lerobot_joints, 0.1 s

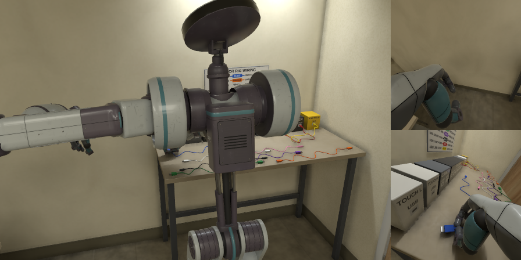R joints 69 -1 -76 58 25 -109 148, 772 70 5, 26 0 -96, 0 -100 -1, 0, tips 19 49 133, 29 64 136, 9 56 79. L joints 90 109 -95 136 46 -55 88, 430 516 218, 16 -20 -97, -78 -63 0, 11, tips 24 -36 134, 26 -81 135, 8 -54 93. Torso joints 556. Base. Camera -950 306 817, 91 -21 -36, -23 -97 -2
{"right_j1.pos": 69.1, "right_j2.pos": -1.3, "right_j3.pos": -76.3, "right_j4.pos": 58.0, "right_j5.pos": 24.8, "right_j6.pos": -108.6, "right_j7.pos": 148.3, "right_grip.pos": 0, "right_thumb_x.pos": 18.8, "right_thumb_y.pos": 48.6, "right_thumb_z.pos": 133.3, "right_index_x.pos": 28.6, "right_index_y.pos": 63.9, "right_index_z.pos": 135.6, "right_middle_x.pos": 8.9, "right_middle_y.pos": 55.7, "right_middle_z.pos": 79.0, "left_j1.pos": 89.7, "left_j2.pos": 108.7, "left_j3.pos": -95.2, "left_j4.pos": 136.4, "left_j5.pos": 45.6, "left_j6.pos": -54.9, "left_j7.pos": 87.5, "left_grip.pos": 9, "left_thumb_x.pos": 24.4, "left_thumb_y.pos": -36.0, "left_thumb_z.pos": 133.6, "left_index_x.pos": 25.8, "left_index_y.pos": -80.6, "left_index_z.pos": 135.3, "left_middle_x.pos": 8.3, "left_middle_y.pos": -54.5, "left_middle_z.pos": 93.1, "t1.pos": 556.1, "forward.pos": 0.0, "left.pos": 0.0, "turn_left.pos": 0.0}

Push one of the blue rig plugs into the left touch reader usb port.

{"right_j1.pos": 68.7, "right_j2.pos": -1.4, "right_j3.pos": -76.2, "right_j4.pos": 57.4, "right_j5.pos": 24.6, "right_j6.pos": -108.0, "right_j7.pos": 148.2, "right_grip.pos": 0, "right_thumb_x.pos": 24.8, "right_thumb_y.pos": 54.6, "right_thumb_z.pos": 130.3, "right_index_x.pos": 29.6, "right_index_y.pos": 57.9, "right_index_z.pos": 131.6, "right_middle_x.pos": 8.9, "right_middle_y.pos": 55.7, "right_middle_z.pos": 78.9, "left_j1.pos": 89.8, "left_j2.pos": 108.7, "left_j3.pos": -95.1, "left_j4.pos": 136.4, "left_j5.pos": 45.6, "left_j6.pos": -55.0, "left_j7.pos": 87.5, "left_grip.pos": 9, "left_thumb_x.pos": 24.1, "left_thumb_y.pos": -35.2, "left_thumb_z.pos": 133.6, "left_index_x.pos": 26.2, "left_index_y.pos": -80.9, "left_index_z.pos": 135.3, "left_middle_x.pos": 8.1, "left_middle_y.pos": -53.9, "left_middle_z.pos": 93.2, "t1.pos": 556.2, "forward.pos": 0.0, "left.pos": 0.1, "turn_left.pos": 0.0}
